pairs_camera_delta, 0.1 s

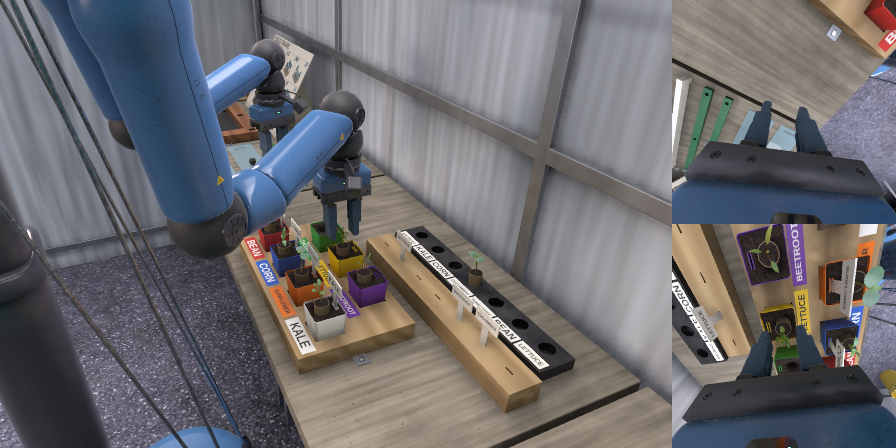R 12 10 941, 1 87 50, -92 21 -34, 35. L -145 -167 1196, 1 87 50, -73 35 -59, 35. Base. Camera 1457, -1 -86 -50

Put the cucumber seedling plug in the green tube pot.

R: position x=+15 y=-27 z=-18 rotation rx=-0.1 ry=-0.1 rz=+0.1 | base forward=+0 left=+0 turn_left=+0.0
